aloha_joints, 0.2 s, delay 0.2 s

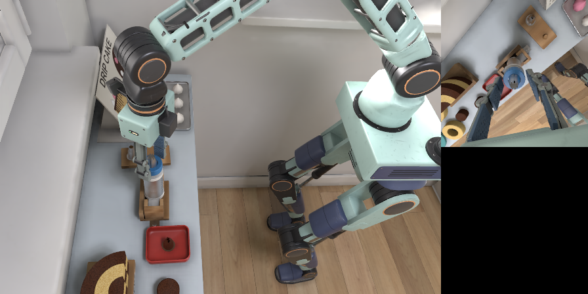R joints 1 45 27 73 -21 68 -125, 604 156 183, -1 -1 -100, -45 -89 1, 52. Torso joints 361. Camera 557 578 816, -13 -58 -80, -99 7 11
[0.012, 0.778, 0.479, 1.278, -0.362, 1.179, -2.189, 0.38, 0.361]

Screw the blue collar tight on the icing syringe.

[0.012, 0.778, 0.479, 1.278, -0.362, 1.178, -2.189, 0.07, 0.361]
